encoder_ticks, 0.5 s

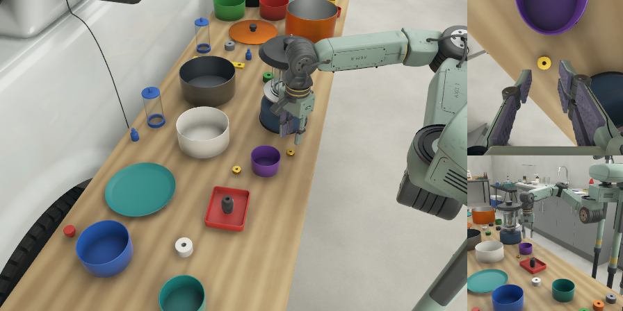R joints 70 107 -83 122 -72 87 -33, 619 -45 83, -1 0 -100, 100 -8 -1, 36. Torso joints 614. Base. Camera 108 636 847, 52 -47 -71, -68 -74 -1
2845,3263,1101,3441,1228,3036,1675,36,614,0,0,2048

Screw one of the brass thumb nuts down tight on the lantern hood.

2842,3245,1044,3464,1178,2990,1764,36,614,0,0,2048
